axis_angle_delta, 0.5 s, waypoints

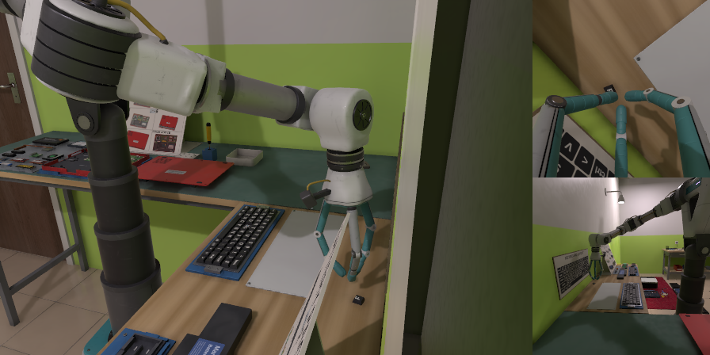R 614 -204 49, 8 0 -100, -29 96 -3, 12, tips 0 -12 199, 11 6 200, -11 6 199. Base. Camera 628 -825 474, -24 90 -37, 97 25 -3

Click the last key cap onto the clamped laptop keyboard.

position: 1.7 -1.3 -0.5; rotation: -0.11 -0.08 0.99 9.4; gripper: 1.2; thumb: 0.0 0.0 0.0; index: 0.0 0.0 0.0; middle: 0.1 -0.1 0.0
base: 0.0 0.0 0.0
